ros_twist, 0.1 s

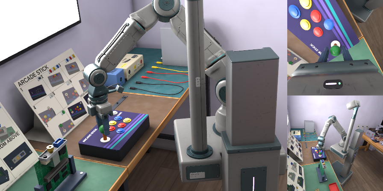R 99 489 103, 1 0 -100, -85 -53 -1, 43. Base. Camera -1238 284 867, 90 3 -43, -1 -100 -9

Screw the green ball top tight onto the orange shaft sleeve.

twist: {linear: {x: -0.009, y: -0.001, z: 0.004}, angular: {x: 0.01, y: 0.02, z: 2.16}}
gripper: {position: 0.043}
cmd_vel: {linear: {x: 0.000, y: 0.000}, angular: {z: 0.00}}
